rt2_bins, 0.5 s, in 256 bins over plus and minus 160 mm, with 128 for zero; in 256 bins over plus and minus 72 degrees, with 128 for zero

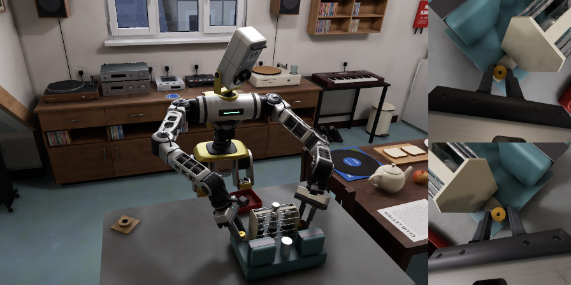R 635 -101 77, 27 42 -87, 84 -54 0, 32. L 625 137 75, 31 -39 -87, -79 -61 0, 23. Base. Camera 1403 -370 856, -86 20 -47, 21 98 1

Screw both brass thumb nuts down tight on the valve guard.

0 128 128 128 128 128 167 255 127 128 128 128 127 168 255 128 128 128
